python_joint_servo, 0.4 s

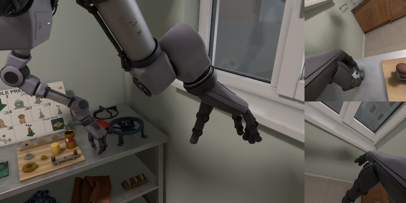R joints -46 118 119 14 -26 106, 487 -386 411, 0 0 -100, 100 0 0, 96, tips 15 -12 123, 26 105 124, 5 106 125, -16 106 122, -40 102 103. L joints -34 8 95 47 -37 -67, 179 238 17, 0 0 -100, -76 65 0, 22, tips 14 -29 124, 22 -67 125, 5 -64 125, -12 -43 56, -28 -41 50. Torso joints 722. Base. Camera 253 -793 674, 19 91 -37, 98 -21 -1
right.servo_j([-0.805, 2.065, 2.074, 0.241, -0.458, 1.850])
right.gripper.move(0.096)
right.move_thumb(0.015, -0.012, 0.123)
right.move_index(0.026, 0.105, 0.124)
right.move_middle(0.005, 0.106, 0.125)
right.move_ring(-0.016, 0.106, 0.122)
right.move_little(-0.040, 0.102, 0.103)
left.servo_j([-0.594, 0.133, 1.650, 0.818, -0.648, -1.169])
left.gripper.move(0.022)
left.move_thumb(0.014, -0.029, 0.124)
left.move_index(0.022, -0.067, 0.125)
left.move_middle(0.005, -0.064, 0.125)
left.move_ring(-0.012, -0.043, 0.056)
left.move_little(-0.028, -0.041, 0.050)
torso.move(0.722)
base.move(0.000, 0.000, 0.000)

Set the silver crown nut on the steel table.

right.servo_j([-0.804, 2.064, 2.074, 0.243, -0.458, 1.849])
left.servo_j([-0.593, 0.132, 1.649, 0.815, -0.649, -1.167])
left.move_thumb(0.013, -0.028, 0.124)
left.move_index(0.022, -0.068, 0.125)
left.move_middle(0.005, -0.065, 0.125)
